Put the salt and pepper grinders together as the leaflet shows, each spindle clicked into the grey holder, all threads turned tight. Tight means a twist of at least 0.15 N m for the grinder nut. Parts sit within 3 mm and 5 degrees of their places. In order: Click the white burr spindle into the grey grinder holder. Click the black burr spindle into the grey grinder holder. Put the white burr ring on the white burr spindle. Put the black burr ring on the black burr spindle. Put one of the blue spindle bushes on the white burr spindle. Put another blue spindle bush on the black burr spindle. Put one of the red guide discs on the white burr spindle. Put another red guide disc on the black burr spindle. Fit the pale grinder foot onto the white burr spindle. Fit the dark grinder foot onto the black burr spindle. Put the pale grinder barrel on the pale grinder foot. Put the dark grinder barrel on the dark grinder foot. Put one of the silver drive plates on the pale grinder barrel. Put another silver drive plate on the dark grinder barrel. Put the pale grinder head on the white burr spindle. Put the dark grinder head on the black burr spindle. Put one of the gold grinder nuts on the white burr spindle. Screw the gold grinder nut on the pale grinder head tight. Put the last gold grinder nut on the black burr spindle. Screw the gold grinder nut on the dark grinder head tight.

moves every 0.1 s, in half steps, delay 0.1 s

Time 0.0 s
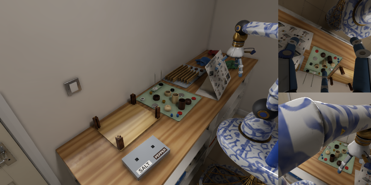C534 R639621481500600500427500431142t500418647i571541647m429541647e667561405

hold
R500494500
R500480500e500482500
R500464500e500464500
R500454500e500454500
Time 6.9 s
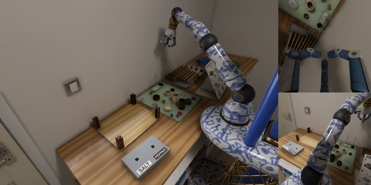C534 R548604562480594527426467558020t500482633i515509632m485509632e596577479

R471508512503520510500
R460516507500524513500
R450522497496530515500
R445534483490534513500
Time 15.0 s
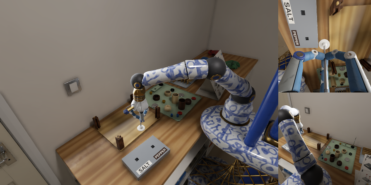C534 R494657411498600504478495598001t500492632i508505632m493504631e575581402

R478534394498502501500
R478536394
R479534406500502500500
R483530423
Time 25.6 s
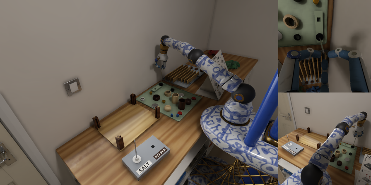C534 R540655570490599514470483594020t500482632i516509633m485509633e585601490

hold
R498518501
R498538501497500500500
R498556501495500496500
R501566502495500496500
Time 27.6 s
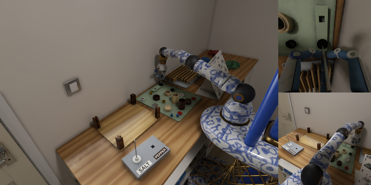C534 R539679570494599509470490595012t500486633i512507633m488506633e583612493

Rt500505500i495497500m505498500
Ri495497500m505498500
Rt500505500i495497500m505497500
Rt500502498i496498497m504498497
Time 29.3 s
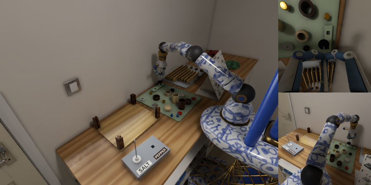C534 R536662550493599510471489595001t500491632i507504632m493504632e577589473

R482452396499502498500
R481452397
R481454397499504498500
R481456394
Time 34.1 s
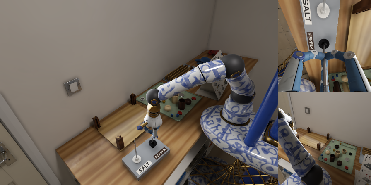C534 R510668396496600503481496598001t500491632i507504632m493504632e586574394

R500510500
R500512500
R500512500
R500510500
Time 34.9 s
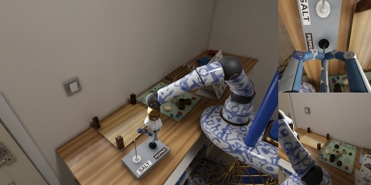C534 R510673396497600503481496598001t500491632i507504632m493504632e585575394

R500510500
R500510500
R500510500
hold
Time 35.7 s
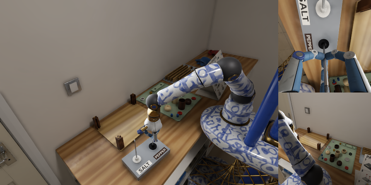C534 R510675396496600503481496598001t500491632i507504632m493504632e584576394

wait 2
R503510500
R503520500
R502528499
R500534500t500517486i478487477
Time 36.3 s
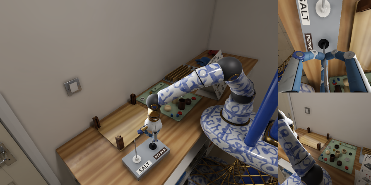C534 R510675396496600503481496598001t500491631i507504631m493504631e584576394

R500534500
hold
R503530500
hold
R503528500
R503518500
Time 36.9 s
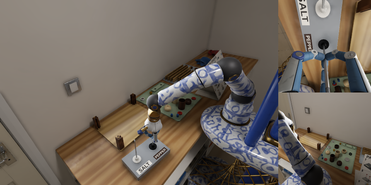C534 R510676396495600503481496598002t500491630i508505630m493505630e584576394

R503508500
R503498500
R503490500
R503488500
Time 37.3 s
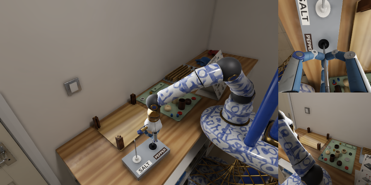C534 R510675396497600503481496598001t500492631i507505631m493504631e584576394

hold
Rt500517485i478487476m522487476
R503490500500500500500
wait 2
R503492500t500514488i480488480m520489480
Rt500508496i487492491m513493491
Rt500482514i509505512m491505512
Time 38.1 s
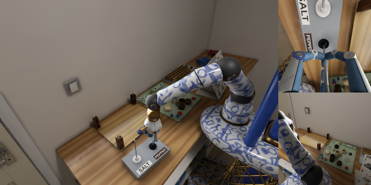C534 R510675396497600503481496598001t500491632i507504632m493504632e584576394

Rt500455519i540523520m460523520
Rt500437515i555532515m444532515
Rt500450505i554531504m445532504
Rt500468496i533519495m469518496
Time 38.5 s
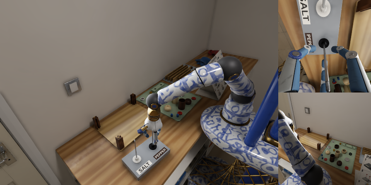C534 R511674396497600503481496598072t500453651i537521652m464521652e585575394

Rt500483496i517509495m483510495
Ri507504497
hold
R502496503t500505499i498499499m502499499
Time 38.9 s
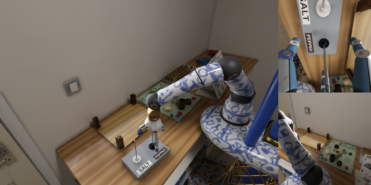C534 R511674396497600503481496598142t500418647i570540647m430540647e585575394

R510480517t500513500i493496500m508496500
R521464539500498500500i490494500m510494500
R536468568499496498500t500510500i490494500m510494500
R544486592t500506500i490495500m509494500
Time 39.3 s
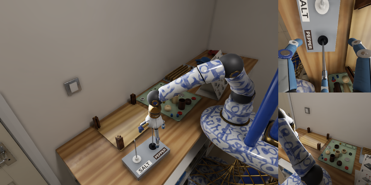C534 R513670400497600503481496598130t500429647i564537647m437537647e587572396

R533496605499496498500t500505500i490495500m510495500
R518498611500496497500t500504500i490494500m510495500
R500498614499496496500t500505500i490494500m510495500
R490498614498496497500t500507500i490494500m510494500e471508542
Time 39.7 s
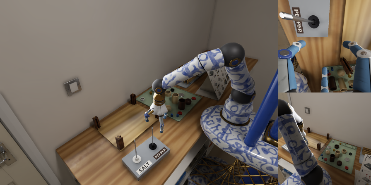C534 R519668421497600502478497597107t500436647i552530647m448530647e589566406

R485498614499496498500t500508499i490494500m510494500
R481498612499496498500t500508499i490494500m510494500
R475498611t500508500i490494500m510494500
R474500609499498498500t500508500i490494500m510494500
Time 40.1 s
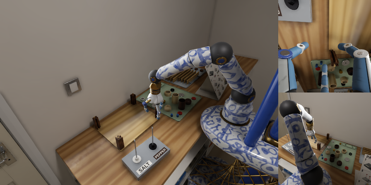C534 R516668447499600500474500597081t500446646i540523647m461523647e580569419

R477500592500496500500t500509500i489494500m511494500
R481500572500496500500t500511500i495497500m505497500
R490498540t500512500i495497500m505497500
Rt500512500i497498500
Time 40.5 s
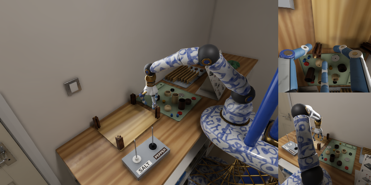C534 R511668465500600500472500596058t500457647i530517647m471517647e574574427

R500500500t500503499i494496498m506496498
Rt500515495i478488491m521487491
Rt500504500i499500500m500499500
Rt500510498i491495497m509495497 B499506500
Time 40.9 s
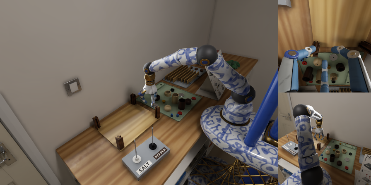C534 R511668466500600500472500596032t500470644i518510643m482510643e574574427

Rt500497502i511506504m489507504 B496515500
R499500498 B494525500
Rt500496502 B492530501
B492531501
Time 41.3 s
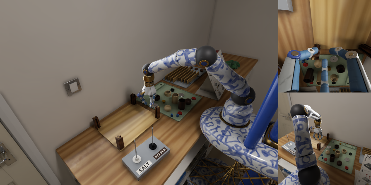C534 R508668461500600500472500596039t500471646i523513645m477513646e572574422

B493527500
B496520500
B498510500
B504507500
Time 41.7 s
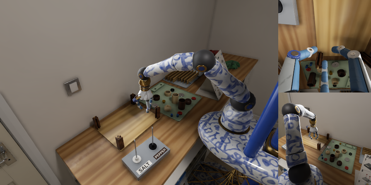C534 R502668450500600500472500596046t500469647i526515646m473516646e566574412

B510511500
B514515500
B511512500
hold
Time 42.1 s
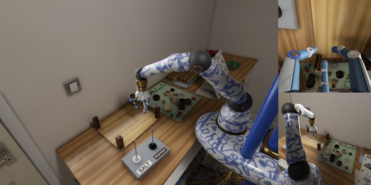C534 R497668449500600500472500596046t500469647i526515646m473516646e561574411

hold
hold
hold
hold
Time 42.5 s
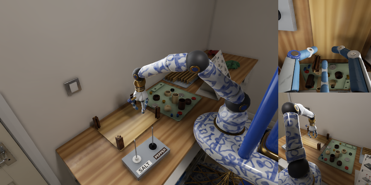C534 R495668449500600500472500596046t500469647i526515646m473516646e559574411

hold
R501494532
R500488567500498500500
R502486593500496500500
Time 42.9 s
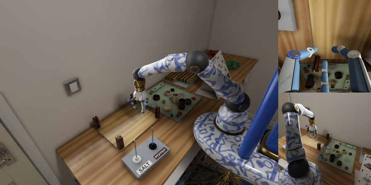C534 R495667453500600500472500596046t500469647i526515646m473516646e558575415

R502486600500496500500
R500490604500496500500
R500496607
R502502606500496500500
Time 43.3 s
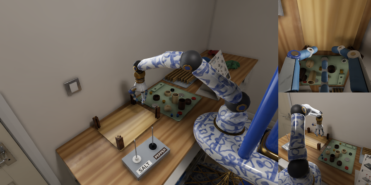C534 R495665474500600500469500595046t500469647i526515646m473516646e555580428

R503508605
R502518603501496502500
R501528602501496502500
R501542599501496502500
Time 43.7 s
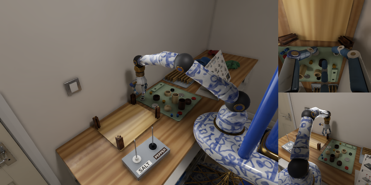C534 R495667496500600500467500594046t500469647i526515646m473516646e552591444

R501554592
R500568577501496502500
R501578562
R501576539
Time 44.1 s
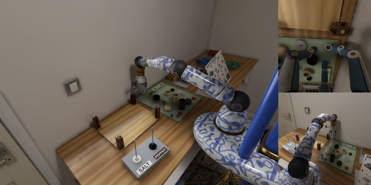C534 R495677513500600500465500594046t500469647i526515646m473516646e551605455

R500564520
R499536506
R498512501500500500500
hold
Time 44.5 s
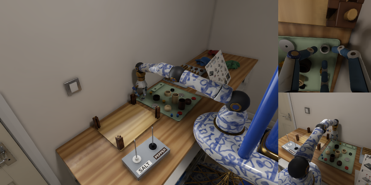C534 R495690518500600500464500593046t500469647i526515646m473516646e551615461

hold
hold
hold
hold
R504520502
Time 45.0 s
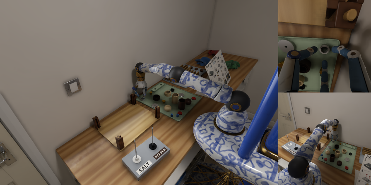C534 R495690518500600500464500593046t500469647i526515646m473516646e551616461

R505538504
R504544502
R501534502
R500518500
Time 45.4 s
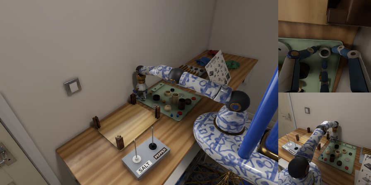C534 R496697519500600500464500593046t500469647i526515646m473516646e551618462

R500506500
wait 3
Ri501501501
hold
hold
Rt500505500i496498500m504498500
hold
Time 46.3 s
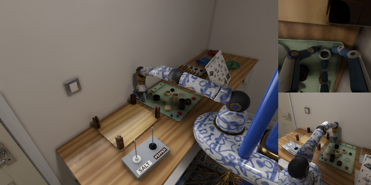C534 R496698519500600500464500593046t500469647i526515646m473516646e551619462

Rt500505500i496498500
R502500499t500505500i496497500m504498500
Rt500505500i495497500m504498500
Rt500505500i495497500m504498500
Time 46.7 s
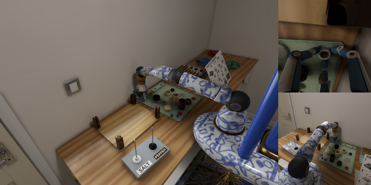C534 R496698519500600500464500593036t500476647i523513647m478513646e551619462

Rt500505500i495497500m504497500
Rt500501500i497498500m500499500
Rt500505498i493496497m506496498
Rt500510495i486492493m512493494
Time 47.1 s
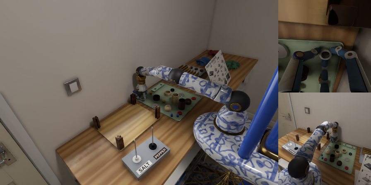C534 R496698519500600500464500593032t500478647i522513647m479512647e551619462

Rt500514493i482490490m517490491
Ri483490492
hold
hold
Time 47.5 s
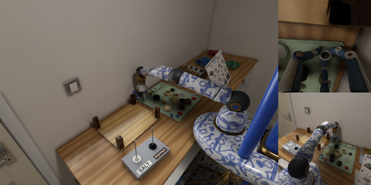C534 R496698519500600500464500593029t500480646i520512646m480511646e551619462

R500472500i484490492
R500442497
R499414486
R497404470e498434464
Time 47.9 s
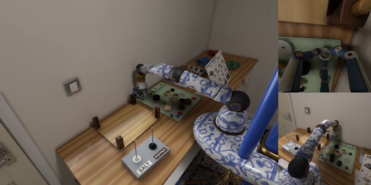C534 R496688518500600500464500593029t500480646i520512646m480511646e551612460

R495410446500502500500e494422445
R495426426500504500500
R495446409
R495462399499504498500
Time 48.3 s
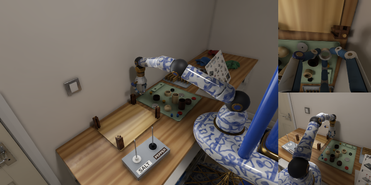C534 R495673506499600500466499594029t500480646i520512646m480511646e551599451

R493470393499504498500
R493472393499504498500
R493472393499504498500
R494474395499504498500
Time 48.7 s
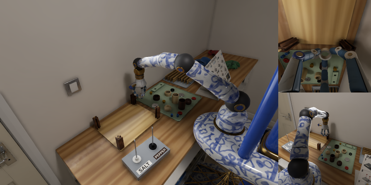C534 R494667481500600500469500595029t500480646i520512646m480511646e553583430

R493474393500504500500
R493474393
R493474393499504498500e518474437
R493474393499504498500e517478440
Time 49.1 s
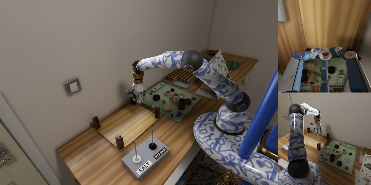C534 R493662462499600500471499596029t500480646i520512646m480511646e557577420

R493474393499504498500e521480444
R494472395
R494474395497504500500t500512495m517492492
R493474393498504501500
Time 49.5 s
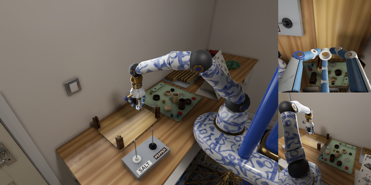C534 R491657439500600500473500596029t500480646i520512646m480511646e561572408

R493476393500504500500
R493476393499504498500
R493478393499504498500
R493480393
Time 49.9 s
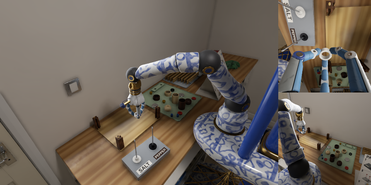C534 R490651414500600500477500597029t500480646i521512646m481512646e566569397

R493482390498504501500
R492484392498504501500
R493488393500504500500
R494492395e499518456
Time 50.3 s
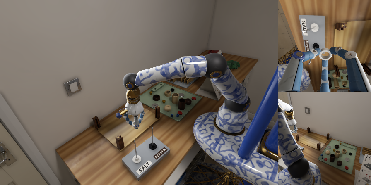C534 R489648392500600500479500598029t500480646i521512646m481512646e568571389

R495498409497502500500m516490491e499518461
R495500429497502500500
R497500462
hold
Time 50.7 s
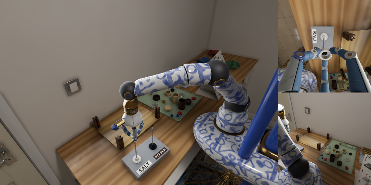C534 R488648377500600499481501598029t500480646i521512646m481511646e567574383

hold
hold
hold
hold
hold
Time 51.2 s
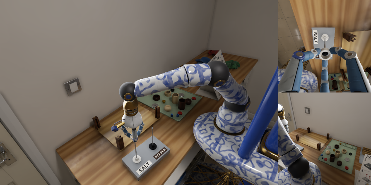C534 R488648376500600499481501598029t500480646i521512646m481511646e567574383

R502530499
R502560499504500502500
R502572496515500504500
R502570496526500505500
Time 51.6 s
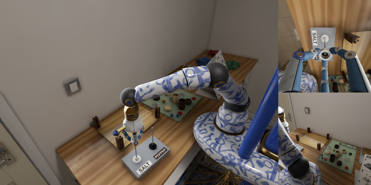C534 R488657376499600503481497598029t500480646i521512646m481511646e567576380

R502566493535500507500
R502562493536500508500
R502562493536500508500
R501562494536500508500
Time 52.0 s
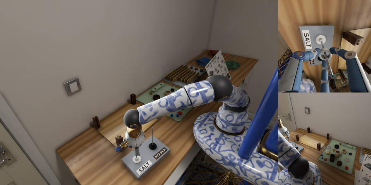C534 R488669376495597524482475595029t500480646i521512646m481511646e567582371

R501560494530500507500
R501558494524500505500
R500552497
R500544497506500501500
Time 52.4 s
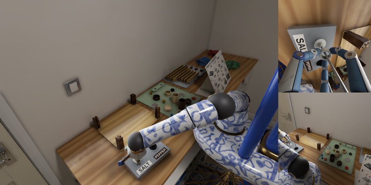C534 R488682375492590543483456588029t500480646i521512646m481511646e567594360

R502526499
hold
R500500500498500501500
hold
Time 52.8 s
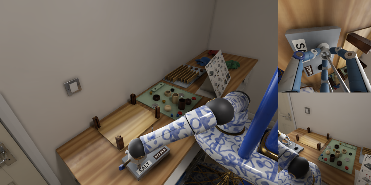C534 R488687375491589544483455588029t500480646i521512646m481511646e566598358

hold
Rt500509496i488493495m512493495
Rt500503499i496498499m504498499
Rt500499500i501500500m499500500
Rt500499500i501501500m499501500
